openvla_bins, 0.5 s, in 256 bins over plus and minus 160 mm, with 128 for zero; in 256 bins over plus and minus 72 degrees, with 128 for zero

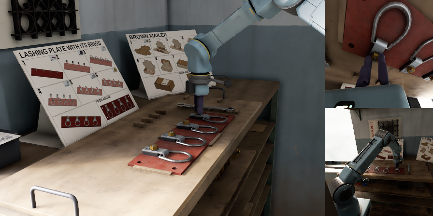R 120 5 1175, 1 96 27, 26 25 -93, 16. Base. Camera 1187, -2 -96 -26

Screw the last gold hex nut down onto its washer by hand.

122 128 130 130 230 155 0 128 128 128
